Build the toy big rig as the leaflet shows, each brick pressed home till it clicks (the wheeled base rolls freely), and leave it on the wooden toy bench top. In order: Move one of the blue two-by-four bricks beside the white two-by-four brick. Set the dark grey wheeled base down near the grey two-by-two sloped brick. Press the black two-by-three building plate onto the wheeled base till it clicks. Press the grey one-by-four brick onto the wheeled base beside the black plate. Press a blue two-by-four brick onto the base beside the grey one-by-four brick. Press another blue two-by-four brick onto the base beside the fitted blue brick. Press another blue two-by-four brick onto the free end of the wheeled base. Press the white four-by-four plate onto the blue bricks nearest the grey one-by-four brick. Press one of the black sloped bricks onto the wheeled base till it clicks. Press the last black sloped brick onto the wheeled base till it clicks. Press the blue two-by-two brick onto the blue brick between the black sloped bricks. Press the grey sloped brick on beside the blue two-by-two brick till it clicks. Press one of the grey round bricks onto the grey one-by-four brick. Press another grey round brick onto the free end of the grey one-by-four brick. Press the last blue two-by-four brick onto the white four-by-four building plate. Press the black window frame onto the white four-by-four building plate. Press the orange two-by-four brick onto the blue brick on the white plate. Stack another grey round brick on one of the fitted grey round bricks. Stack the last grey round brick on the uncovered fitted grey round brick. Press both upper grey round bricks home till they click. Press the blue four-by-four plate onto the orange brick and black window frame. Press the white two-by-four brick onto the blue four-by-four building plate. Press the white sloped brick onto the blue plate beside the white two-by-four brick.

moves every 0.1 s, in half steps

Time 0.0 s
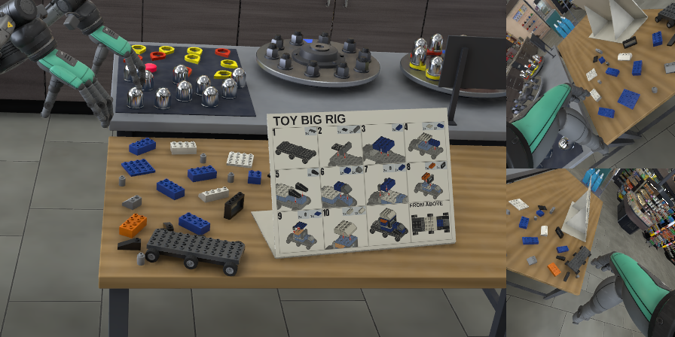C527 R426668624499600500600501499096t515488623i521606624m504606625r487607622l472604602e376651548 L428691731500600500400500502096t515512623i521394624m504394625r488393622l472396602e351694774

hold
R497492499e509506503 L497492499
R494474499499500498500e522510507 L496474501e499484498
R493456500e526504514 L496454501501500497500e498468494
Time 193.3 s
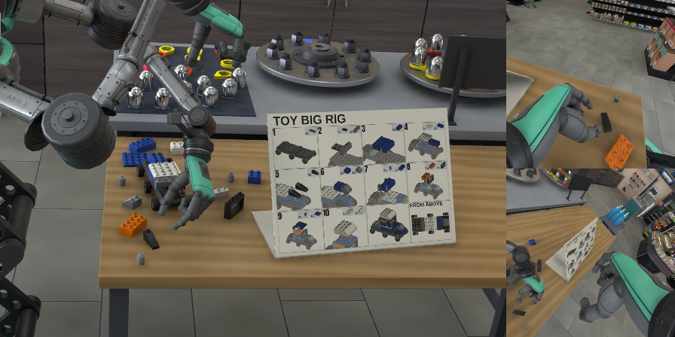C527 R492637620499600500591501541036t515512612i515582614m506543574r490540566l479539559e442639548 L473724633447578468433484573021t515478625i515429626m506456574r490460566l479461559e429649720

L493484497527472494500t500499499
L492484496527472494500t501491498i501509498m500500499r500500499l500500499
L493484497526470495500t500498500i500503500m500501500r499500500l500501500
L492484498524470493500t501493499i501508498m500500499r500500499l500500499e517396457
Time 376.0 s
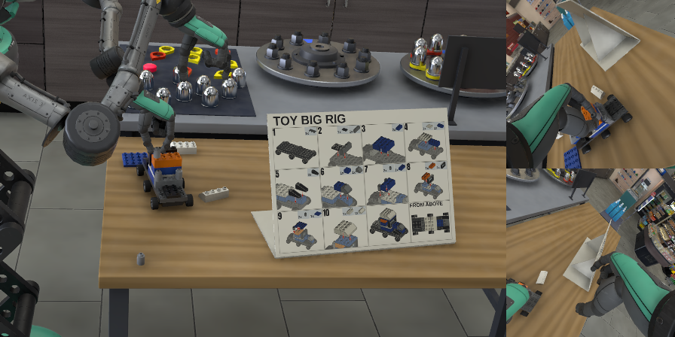C527 R485655657500600500595500531049t515503624i515590625m506543574r490540566l479539560e440658586 L461707676500600501402500482003t515465625i516440625m506456564r490457556l478459552e416638752

L509530499
L504534499
L500530500e503510493
L500522500
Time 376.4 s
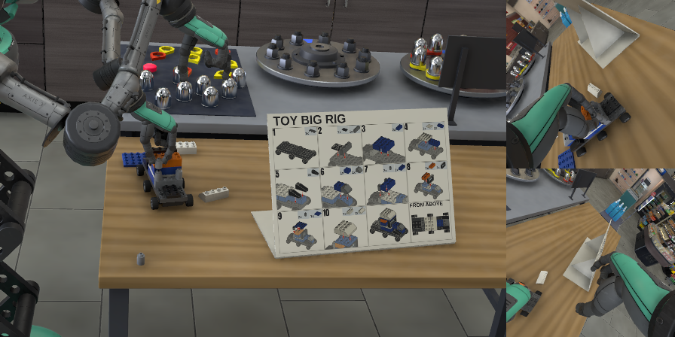C527 R485655657500600500595500531049t515503624i515590625m506543574r490540566l479539560e440659586 L462713676500600501402500482003t515465625i516440625m506456564r490457556l478459552e417641751

L500512500
hold
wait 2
L498498501498498501500
L499498503
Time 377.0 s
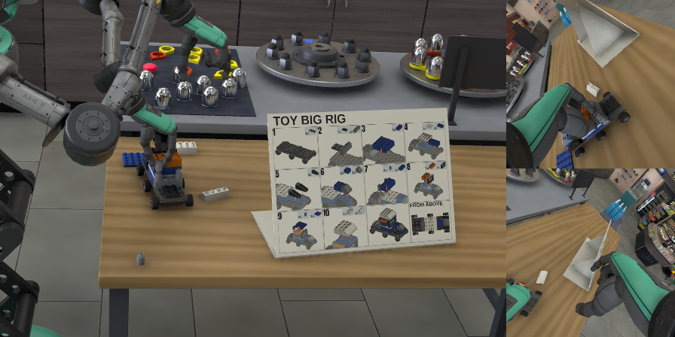C527 R485655657500600500595500531049t515503624i515590625m506543574r490540566l479539560e440659586 L462714676500600500402500481003t515465625i516440625m506456564r490457556l478459552e417642751

L499498503
L499500503
L498502501
L498504501
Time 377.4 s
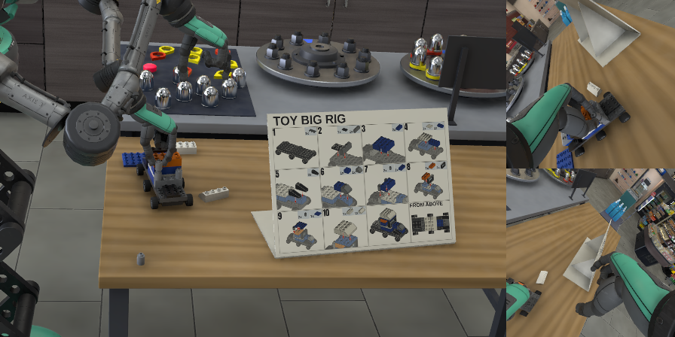C527 R485655657500600500595500531049t515503624i515590625m506543574r490540566l479539560e440659586 L462714676500600500402500481003t515465625i516440625m506456564r490457556l478459552e416642751

L500504500
L500504500
hold
hold
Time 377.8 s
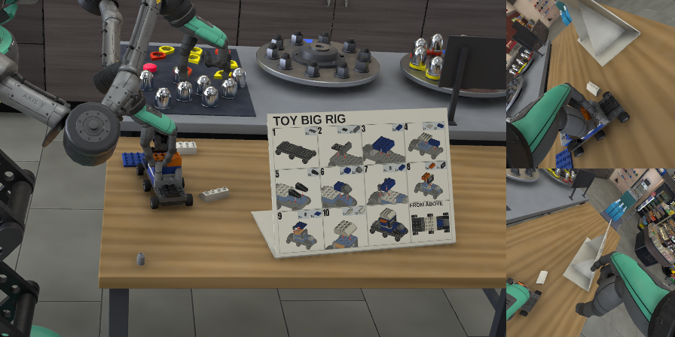C527 R485655657500600500595500531049t515503624i515590625m506543574r490540566l479539560e440659586 L462715676500600500402500481003t515465625i515440625m506456564r490457556l478459552e416642751

L498496501
L498494501
L500494500
hold
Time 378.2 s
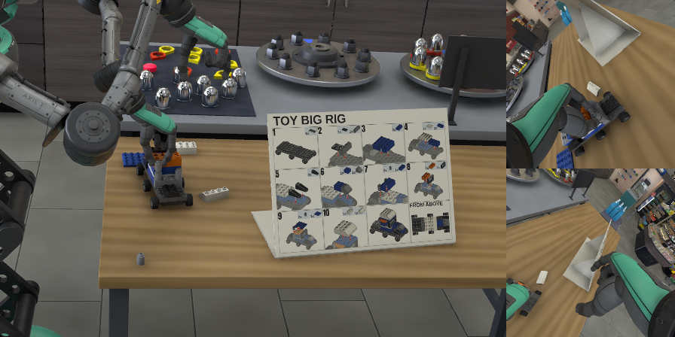C527 R485655657500600500595500531049t515503624i515590625m506543574r490540566l479539560e440659586 L462714676499600500402500481003t515465625i515440626m506456564r490457556l478459552e416642751

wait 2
L498498501
L498500501501500502500
hold
L498502501
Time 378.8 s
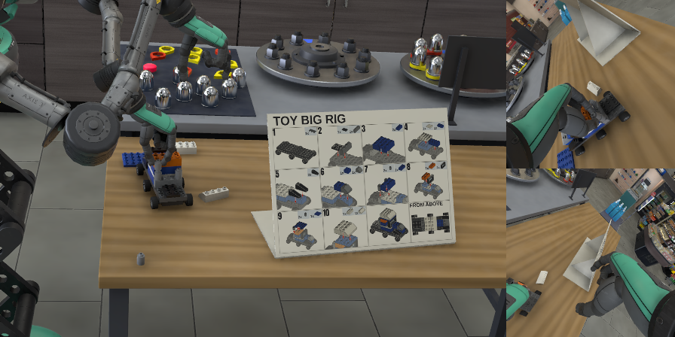C527 R485655657500600500595500531049t515503624i515590625m506543574r490540566l479539560e440659586 L461714677499600500402499481003t515465625i515440626m506456564r490457556l478459552e416642751

L498504501t502491497
L500506500
L503504501
L504502502
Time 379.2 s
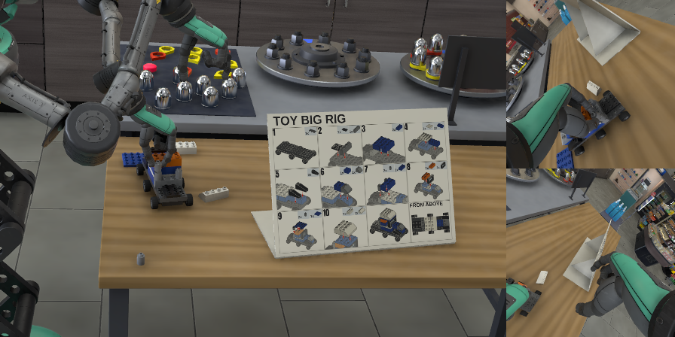C527 R485655657500600500595500531049t515503624i515590625m506543574r490540566l479539560e440659586 L461715677499600500402499481003t516465624i516440625m506456564r490457556l478459552e416642751

hold
L500500500
hold
hold
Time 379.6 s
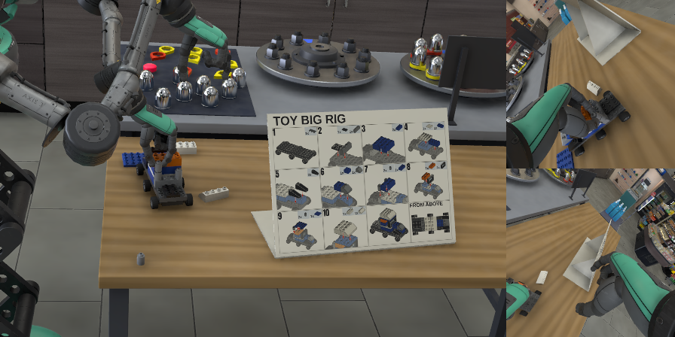C527 R485655657500600500595500531049t515503624i515590625m506543574r490540566l479539560e440659586 L462715677499600501402499481003t516465624i516440625m506456564r490457556l478459552e416642751

hold
hold
L498500501
L497502499
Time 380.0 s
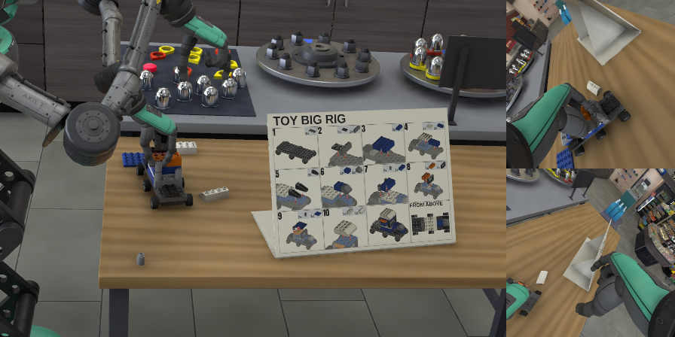C527 R485655657500600500595500531049t515503624i515590625m506543574r490540566l479539560e440659586 L462715677499600501402499481003t516465624i516440625m506456564r490457556l478459552e416642751

L500502500
hold
L501502502
L500504500
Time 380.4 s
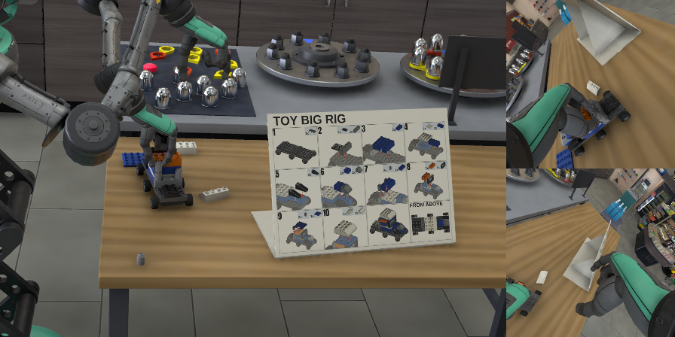C527 R485655657500600500595500531049t515503624i515590625m506543574r490540566l479539560e440659586 L462715677499600500402499481003t516465624i516440625m506456564r490457556l478459552e416642751

hold
hold
Lt499491498
hold
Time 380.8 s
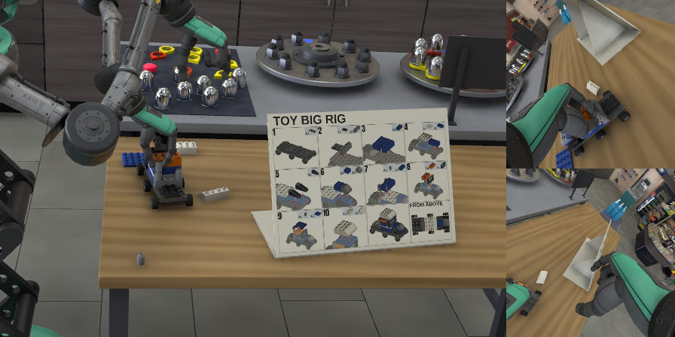C527 R485655657500600500595500531049t515503624i515590625m506543574r490540566l479539560e440659586 L462715677499600500402499481003t516465624i516440625m506456564r490457556l478459552e416642751

hold
L498502501
L498500501t500493498i501506499
Lt500498499i500502499
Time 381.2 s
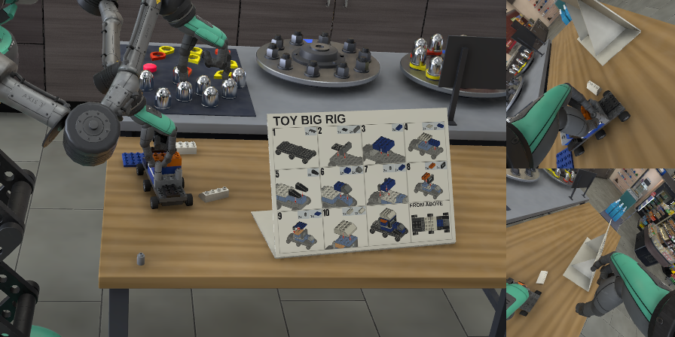C527 R485655657500600500595500531049t515503624i515590625m506543574r490540566l479539560e440659586 L461715677499600500402499481003t515465625i515439626m506456564r490457556l478459552e416642751

L500500500t500501500i500500499
Lt500502500i500499500
Lt500502500i500498500
Lt500503500i500498500
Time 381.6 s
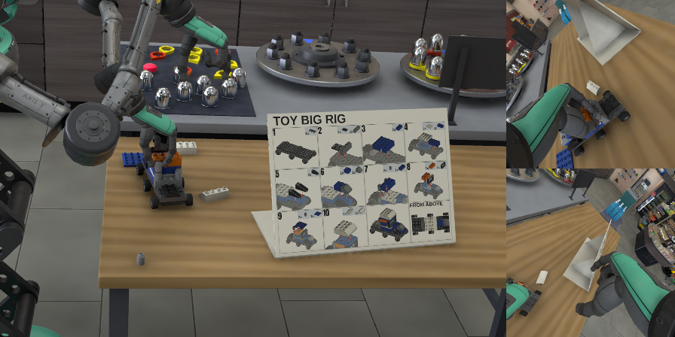C527 R485655657500600500595500531049t515503624i515590625m506543574r490540566l479539560e440659586 L461716677499600501402499481006t515467625i515437626m506456564r490457556l478459552e416642751

Lt500503500i500497500
Lt500504500i500498500m500500502r500501502l500500501
Lt500502500i500499500m500499504
Lm500501504r500502506l501502505
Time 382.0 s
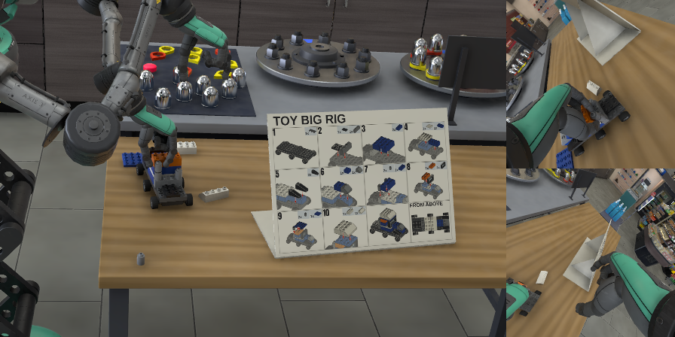C527 R485655657500600500595500531049t515503624i515590625m506543574r490540566l479539560e440659586 L461716677499600501402499481011t515471625i516435625m506455567r490458558l478459553e416642751

Lm500500503r500501504l500501504
Lm500502505l500501502
Lr500500502l500500502
L500496500t500496500i500502500m500500505r500501504l501501504
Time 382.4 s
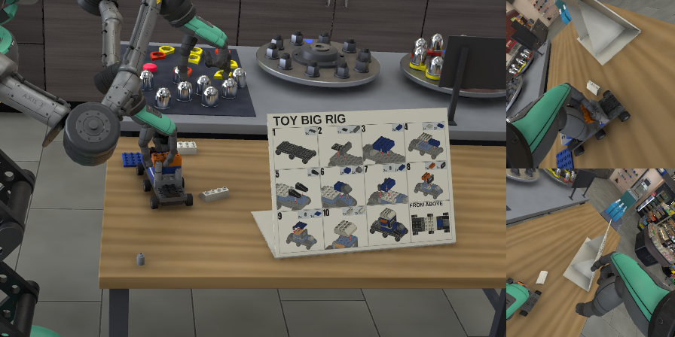C527 R485655657500600500595500531049t515503624i515590625m506543574r490540566l479539560e440659586 L461715677499600501402499481010t515471625i516435625m506457572r490459562l478461557e416642751

L499486498501500497500t500494500i500505500
L496474498
L492470496501500497500t500494500i500505500e503484501
L489474495501500497500t500495500i501505500
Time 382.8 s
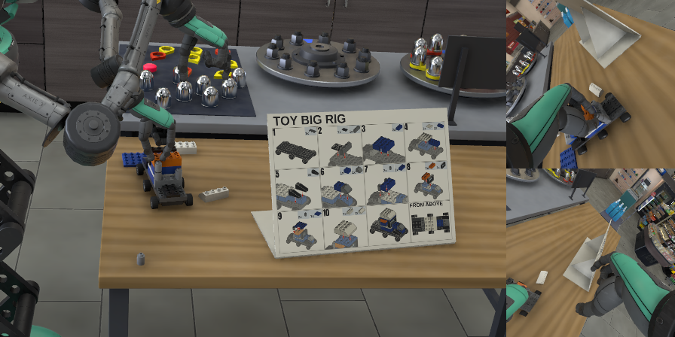C527 R485655657500600500595500531049t515503624i515590625m506543574r490540566l479539560e440659586 L461711676501600501402501481001t515464625i516440626m506456574r490460566l479461560e416641752

L494484494t500495500i501505500
Lt500495500i501505500
Lt500495500i500505500
Li500505500
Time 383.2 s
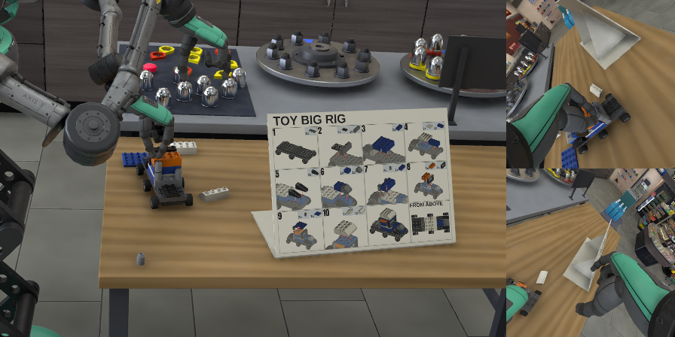C527 R485655657500600500595500531049t515503624i515590625m506543574r490540566l479539560e440659586 L460709676501600501402501481000t515459625i516446626m506456574r490460566l479461560e416640751

L498500501t500495498i500504498l500500499
Lt500491497i501508497m500500497r500500497l500500498
Lt500493498i501505498l501500497
L500502500m500500497
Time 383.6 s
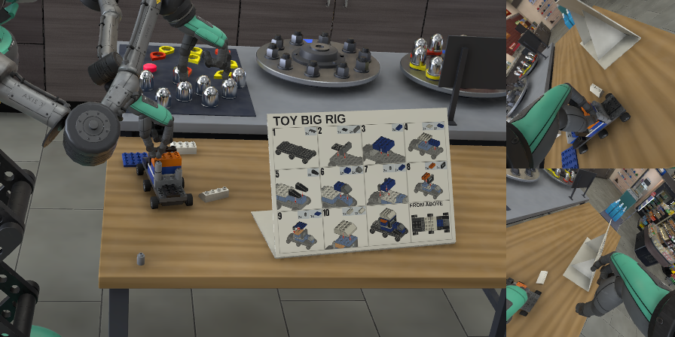C527 R485655657500600500595500531049t515503624i515590625m506543574r490540566l479539560e440658586 L460709676501600501402501481000t515457625i516446626m506456571r491460563l479461558e416640751

L500508500m500500497r500500497l501499498
L498512501497502499500m500500497r499499498l500499498
L498510501
L498508501t501496498
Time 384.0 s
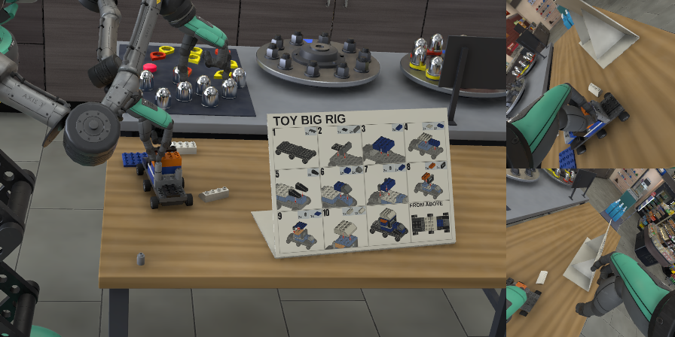C527 R485655657500600500595500531049t515503624i515590625m506543574r490540566l479539560e440659586 L460711676502600500402502482000t515457625i516446626m506456568r490459561l479460555e416641752

L500510500
L500514500i501505499
L500516500t500495498i501504499
L498518501t500495498
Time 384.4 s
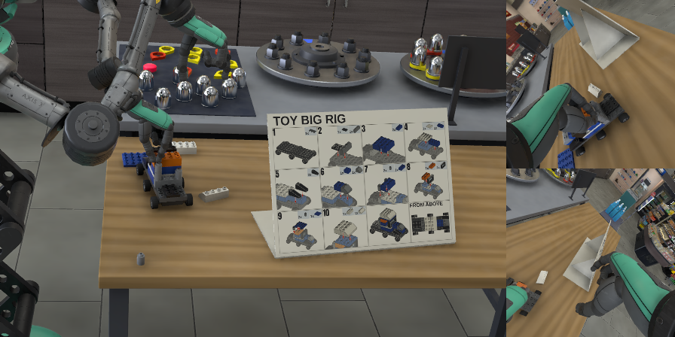C527 R485655657500600500595500531049t515503624i515590625m506543574r490540566l479539560e440658586 L461712676503600500402503482000t515459625i517448625m506456568r490459561l479460555e416641752

hold
Li500502499
Lt500495498
Li500501499
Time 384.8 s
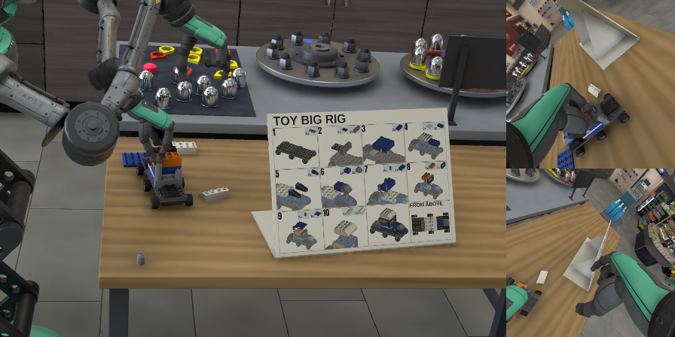C527 R485655657500600500595500531049t515503624i515590625m506543574r490540566l479539560e440659586 L461712676503600499402503482000t515459624i517449625m506456568r490459561l479460555e416642752

hold
L494512502
L494504502i501501500
L496494501t500497499i500501500
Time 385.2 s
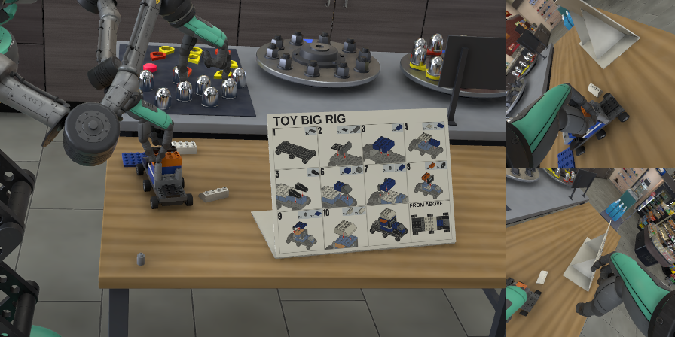C527 R485655657500600500595500531049t515503624i515590625m506543574r490540566l479539560e440659586 L460712676502600500402502482000t515458624i517446625m506456568r490459561l479460555e416641752

L498482501t500502499i500497500m500500502r500500502l500500501
L500478500t500509500i499492500m500500505r500500504l500501502
L500486500t500511500i499491500m500500506r500501505l500501503
Lt500509501m500500502r500501503e503490498
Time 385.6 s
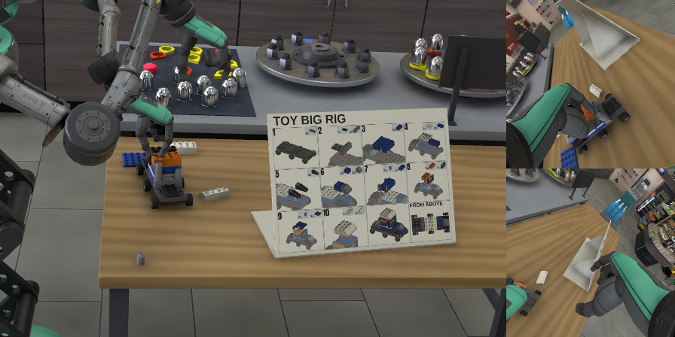C527 R485655657500600500595500531049t515503624i515590625m506543574r490540566l479539560e440658586 L460709676502600500402501482004t515467624i516439625m506456573r490460565l478461558e415640752

Lt500504501m500500502r500500502
Ll500500501
Lt500499500
R506496501t500499500i500502500 L499498496500502500500t500505500i499493500
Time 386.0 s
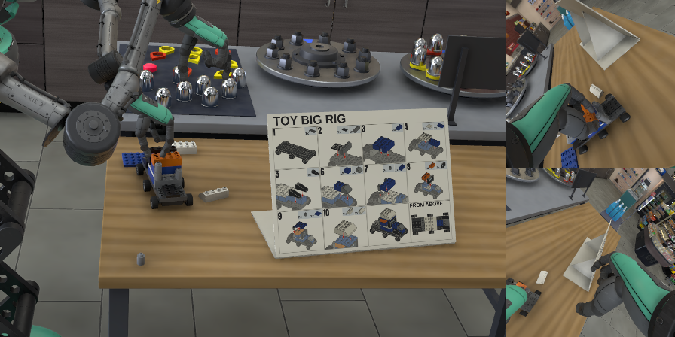C527 R485655657500600500595500531049t515503624i515590625m506543574r490540566l479539560e440658586 L460709676501600500402501482007t515469624i516437625m507456574r490460566l478461559e416639752

R516492502 L499494488500508500500
R531488503 L499492477500518500500
R551490504 L500492464500526500500
R565496507 L500494454501534502500
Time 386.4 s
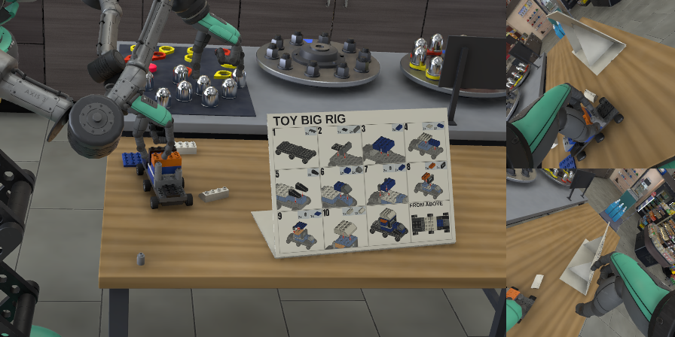C527 R493653658500600500595500531051t515502624i515592625m506543574r490540566l479539560e441656588 L460707670501600500400501496015t515474624i515431625m507456574r490460566l478461559e417639751

R569502509 L502496448501536502500
R560508508500500500500 L500498447500538500500
R542508505 L500500447500538500500e516490480
R526508502 L500502447500538500500e516490477
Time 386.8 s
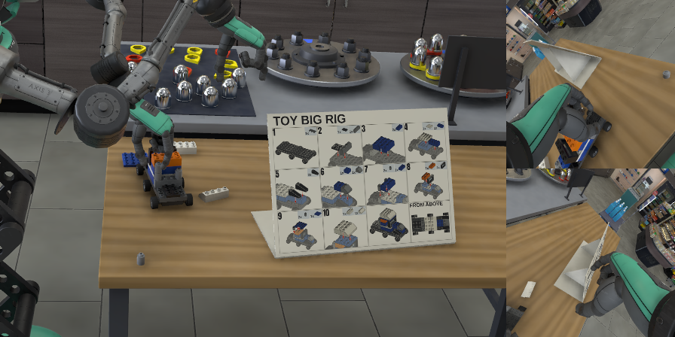C527 R504654659499600499595501531051t515502624i515592625m506543574r490540566l479539560e443652592 L460707659501600501403501523016t515474624i515431625m507456574r490460566l478461559e420637747

L500504447500538500500e516494477
L500504447500538500500e515496476
L500506447500538500500e515496476
L500506447498538501500e515496473
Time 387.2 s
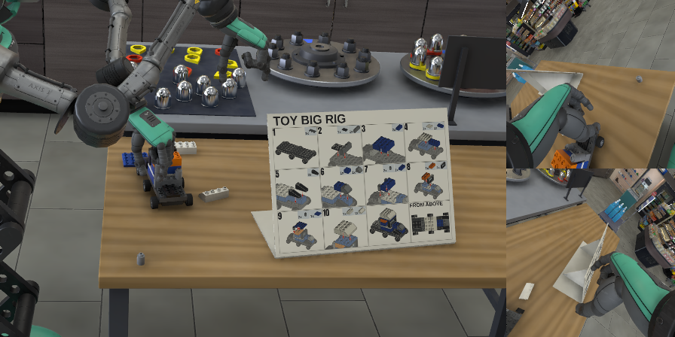C527 R505655659500600500595500531051t515502624i515592625m506543574r490540566l479539560e443652592 L461708648501600501413500549016t515474624i515431625m507456574r490460566l478461559e424636741

L499510448498538501500e516496470
L502508448500538500500
L502508448500538500500
L499510448498538501500
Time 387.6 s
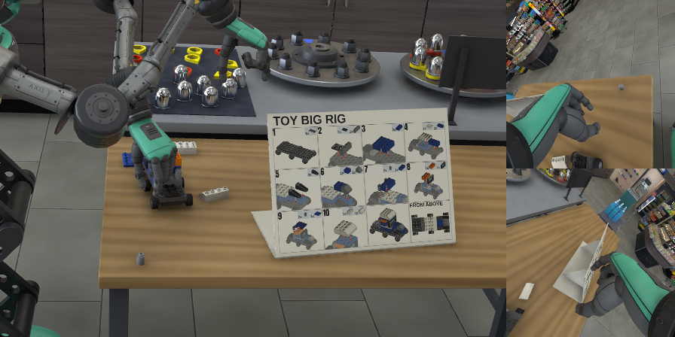C527 R505655659500600500595500531051t515502624i515592625m506543574r490540566l479539560e443652592 L461711637500600501430500571016t515474624i515431625m507456574r490460566l478461559e427635734

L500512450498538501500
L500514450500538500500
L500516450500538500500
L500516450500538500500
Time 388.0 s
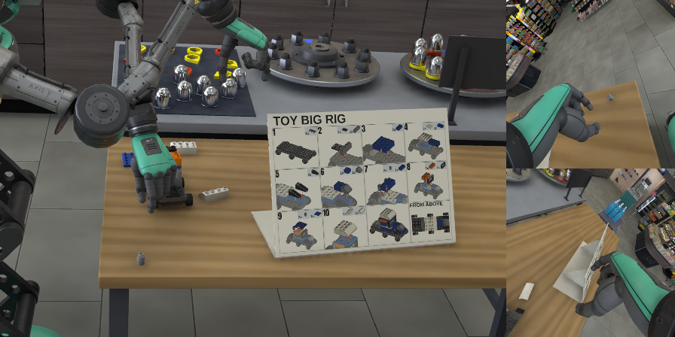C527 R505655659500600500595500531051t515502624i515592625m506543574r490540566l479539560e443652592 L461714626500600500452500588016t515474624i515431625m507456574r490460566l478461559e430634725

L501516451500538500500
L501518451500540500500e508510447
L501522451500540500500e503526447
L500524454498538501500e498544453
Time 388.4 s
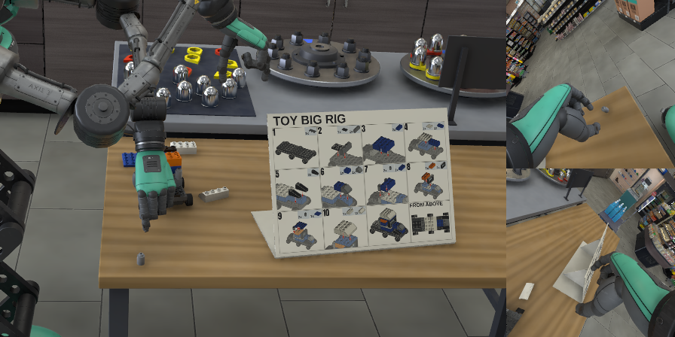C527 R505655659500600500595500531051t515502624i515592625m506543574r490540566l479539560e443652592 L461718615500600501478499598016t515474624i515431625m507456574r490460566l478461559e432637714

L501526458498536501500
L499526467499532498500
L499522477499524498500
L498514487499514498500
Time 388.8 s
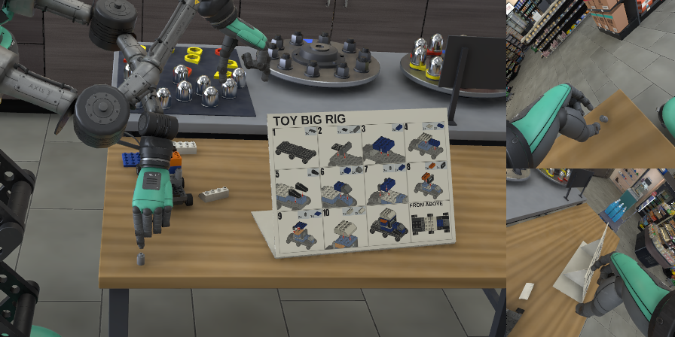C527 R505655659500600500595500531051t515502624i515592625m506543574r490540566l479539560e443652592 L462723609499600500498500600016t515474624i515431625m507456574r490460566l478461559e431647705

L499506496500506500500
L500500500500502500500
hold
L500500500
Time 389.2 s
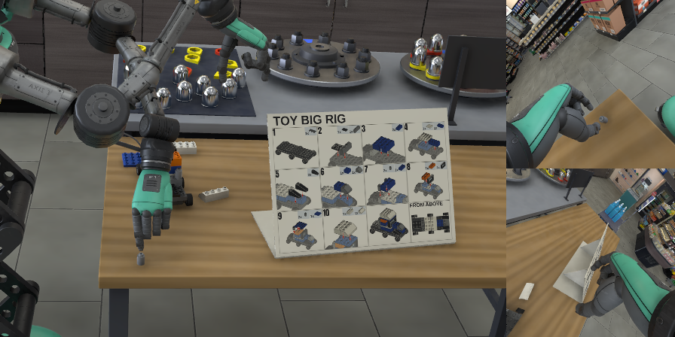C527 R505655659500600500595500531051t515502624i515592625m506543574r490540566l479539560e443652592 L462724609500600500500500600016t515474624i515431625m507456574r490460566l478461559e430648704

L499506498e496514501
L499516498e491528501
L498528501e487538499
L500538500499502498500e482544495
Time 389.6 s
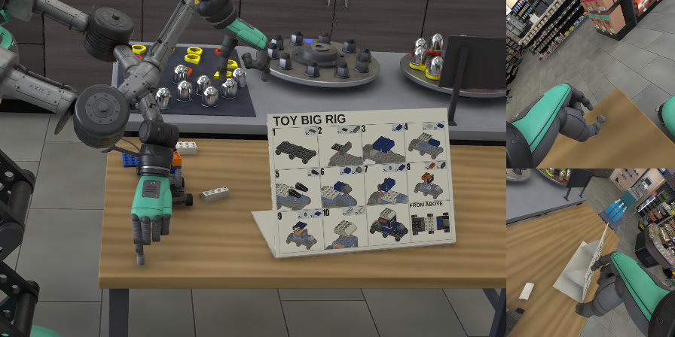C527 R505655659500600500595500531051t515502624i515592625m506543574r490540566l479539560e443652592 L461728609500600500500500600016t515474624i515431625m507456574r490460566l478461559e429653704

L500538500e483540492
L499530498e486532493
L499518498e491520497
Le494508499
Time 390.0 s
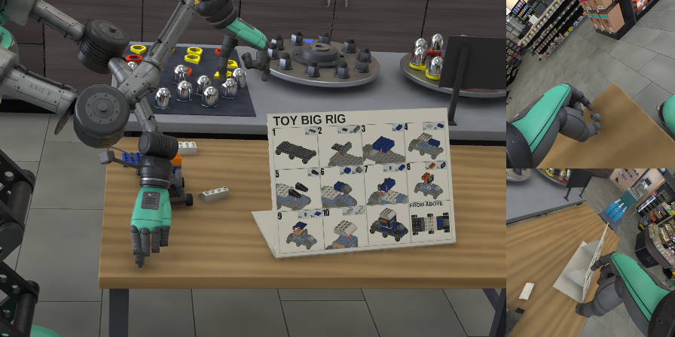C527 R505655659500600500595500531051t515502624i515592625m506543574r490540566l479539560e443652592 L461734609500600500501500600016t515474624i515431625m507456574r490460566l478461559e426660702

hold
hold
L498500501
hold
L501502502
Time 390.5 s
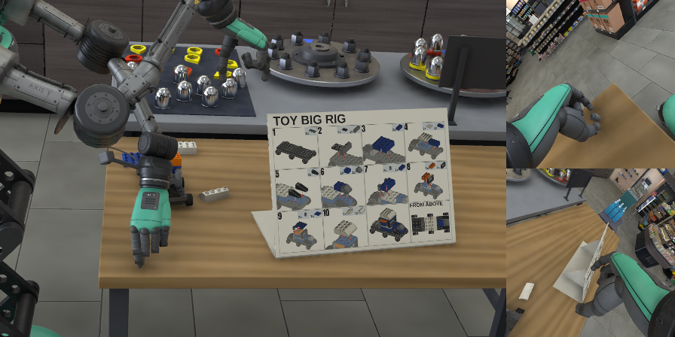C527 R505655659500600500595500531051t515502624i515592625m506543574r490540566l479539560e443652592 L461734609500600500501500600016t515474624i515431625m507456574r490460566l478461559e425660702

Lt501497500i500501500e496510501
L501500502t501494500i500503500
Lt500495500
Lt500495500i500504500
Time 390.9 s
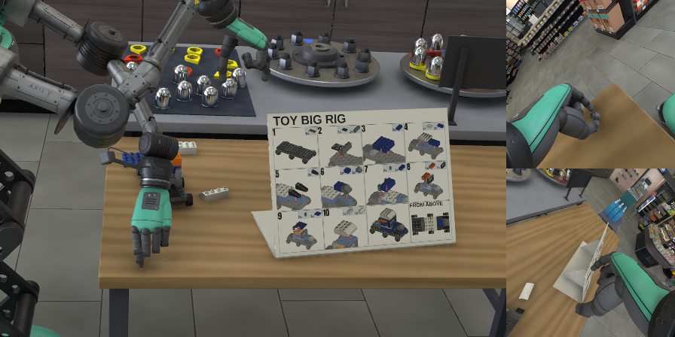C527 R505655659500600500595500531051t515502624i515592625m506543574r490540566l479539560e443652592 L462734609500600500501500600010t515469624i515433626m507456574r490460566l478461559e425662703

Lt500496500i500504500
Lt500496500
Lt500496500i500504500
Lt500496500i501504500
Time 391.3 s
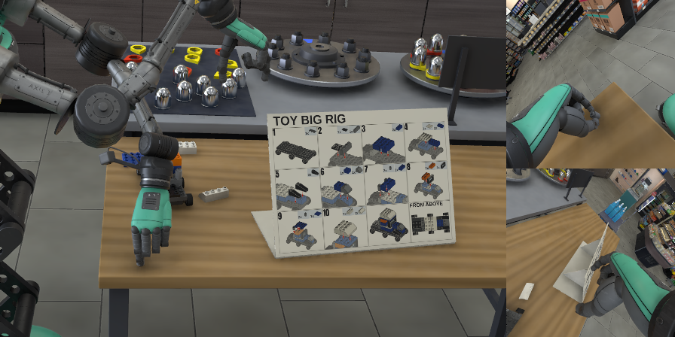C527 R505655659500600500595500531051t515502624i515592625m506543574r490540566l479539560e443652592 L462734609500600500501500600004t515465625i515437626m507456574r490460566l478461559e425662703

Lt500498500i501504500
Lt500497499i500503499m500500499r500500499
Lt501492497i501508497m500500497r500500497l501499498
Ll501499497
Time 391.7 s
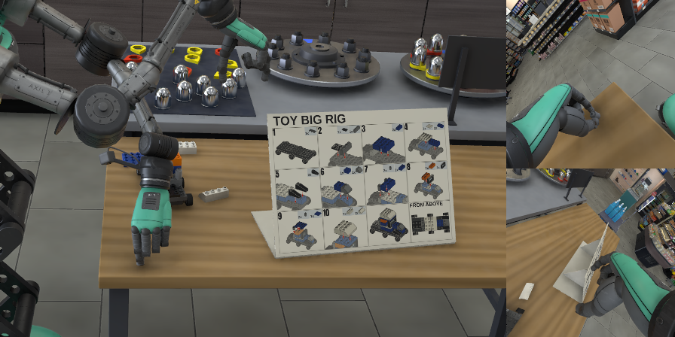C527 R505655659500600500595500531051t515502624i515592625m506543574r490540566l479539560e443652592 L462734609500600500501500600002t515464624i515438625m507456573r490460565l478461558e425662703

Lt500491498i501508498m500500497r500500497
Lt500492498i501508498m500500497r500500497l501499498
Li501509498m500500497r500500497l501499498
Lm500500497r500500497l500500498
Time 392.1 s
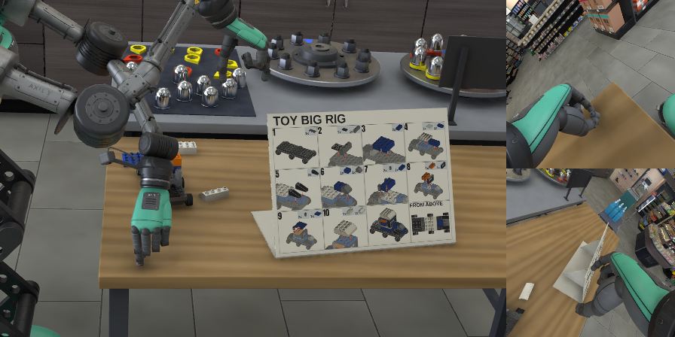C527 R505655659500600500595500531051t515502624i515592625m506543574r490540566l479539560e443652592 L462734609500600500501500600002t515464625i515438626m507456569r490460561l479460555e425662703

Lt501492497m500500497r500500497l500500498
R499498498 L498498501
R502494489500496500500 L499486503500504500500m500500497r500499497l500499498
R503488476500492500500 L501472509500508500500e502498511
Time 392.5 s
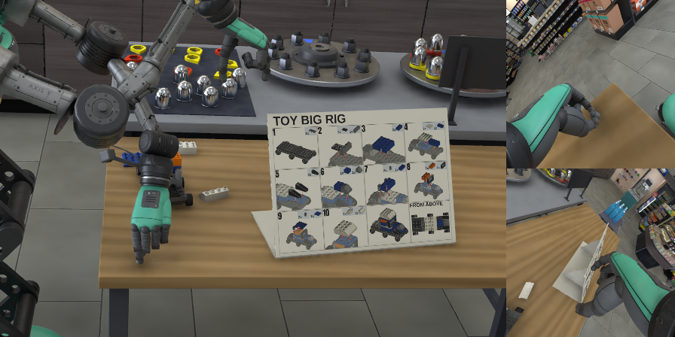C527 R505654658500600500595500533051t515502624i515592625m506543574r490540566l479539560e443652591 L462732609500600500503500600002t515464624i515438626m507456566r490459558l478459553e425661703

R505486453500486500500 L504452521500518500500
R506490433503478501500 L507440536500526500500m500499498r500499499l500499499
R508498422503476501500 L510434551501532502500
R509506424500476500500 L512438562501536502500
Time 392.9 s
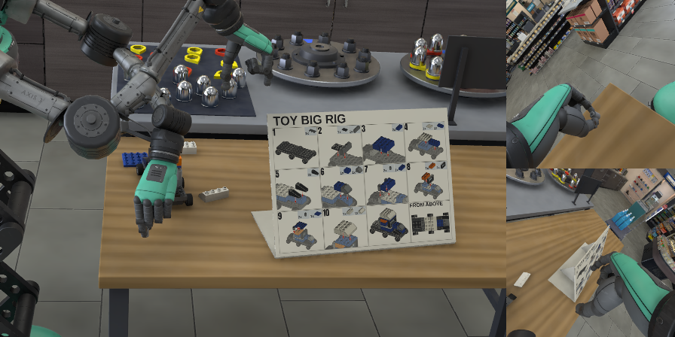C527 R507653644500600501589500546051t515502624i515592625m506543574r490540566l479539560e441653582 L463720618500600500522500598003t515464624i515438626m507455564r490458557l478458552e427658709

R506510441500482500500 L515444572501536502500
R503510462500488500500 L515450579501536502500
R501506483500494500500 L516460585501536502500
R501502494 L517466587501536502500e504476531
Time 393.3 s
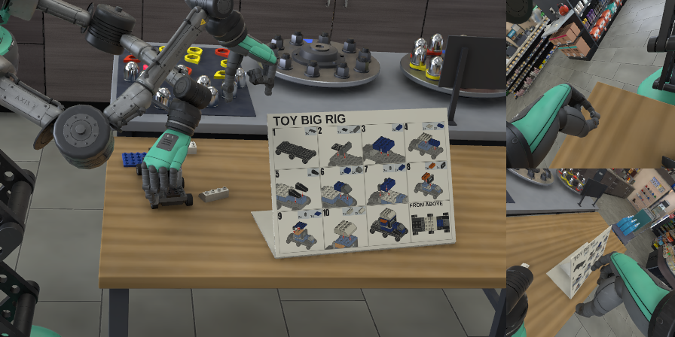C527 R507655637500600501585500553051t515502624i515592625m506543574r490540566l479539560e439655576 L466710634501600500546500589003t515464624i515438626m507455564r490458557l478458552e427654717

L517472590501536502500e503476529
L517476590501538502500e501480526
L517482590501538502500e500484522
L518488591501536502500e501484519
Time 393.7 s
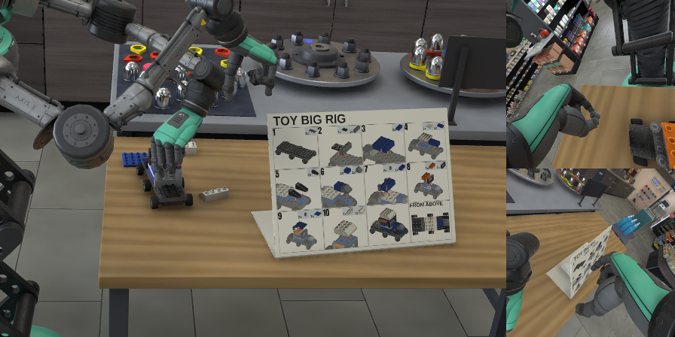C527 R508655637500600501585500553051t515502624i515592625m506543574r490540566l479539560e439655576 L469706653501600499568500574003t515464624i515438626m507455564r490458557l478458552e428650723

L519490593501536502500
L517494594503536501500
L516498588503534501500
L516502581501532502500
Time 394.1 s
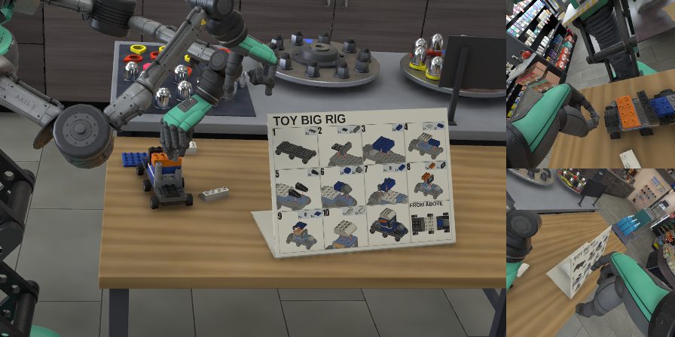C527 R508655637500600501585500553051t515502624i515592625m506543574r490540566l479539560e439655576 L473705671501600500584500555003t515464624i515438626m507455564r490458557l478458552e427648726

L512504562501524502500
L506506542503518501500
L503504522
hold
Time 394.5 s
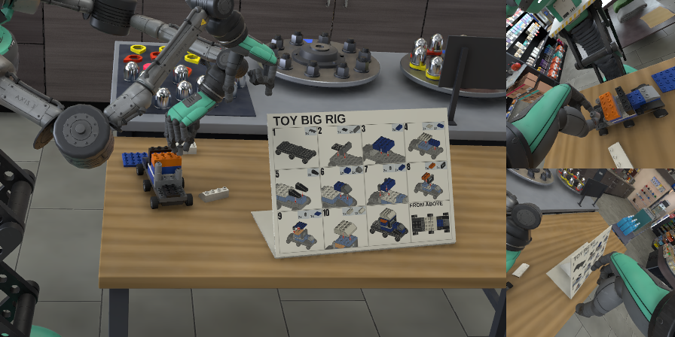C527 R508655637500600501585500553051t515502624i515592625m506543574r490540566l479539560e439655576 L474706679500600500589500545003t515464624i515438626m507455564r490458557l478458552e427647727

L501500502500500500500
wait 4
L499500498
hold
L499498498
hold
